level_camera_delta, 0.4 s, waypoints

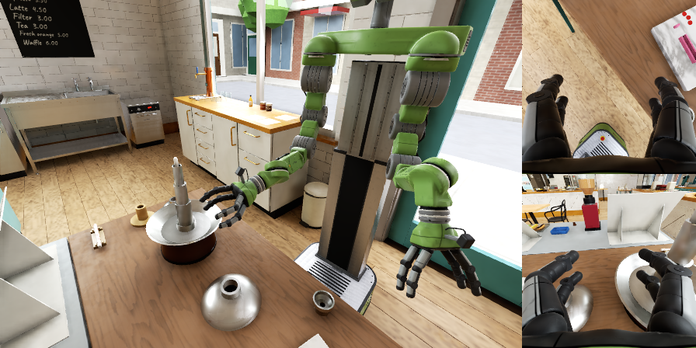R -140 428 584, -79 24 -57, -58 0 81, 85, tips 18 -51 146, 18 51 147, -18 52 146, -18 -51 147. L 408 474 364, 2 87 -50, -100 0 -4, 126, tips 18 74 147, 18 -74 147, -18 -74 147, -18 74 147. Base. Camera 642, 0 46 89, 100 -1 0

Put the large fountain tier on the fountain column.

R574606401518474480501t500500500i500500500m500500500r500500500 L500500500t500500500r500500500 B500500500
